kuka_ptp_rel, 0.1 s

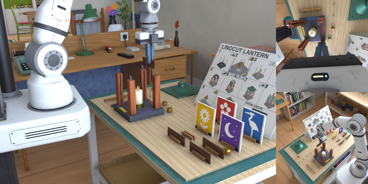R joints -16 17 117 0 46 -80, 487 125 1056, 0 0 -100, 99 11 0, 3. Torso joints 572. Base. Camera -30 -1060 1368, 34 88 -33, 93 -37 -3

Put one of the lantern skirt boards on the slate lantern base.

PTP_REL {A1 -0.18, A2 0.28, A3 -0.05, A4 -0.03, A5 -0.21, A6 0.20}
GRIP(0.5)
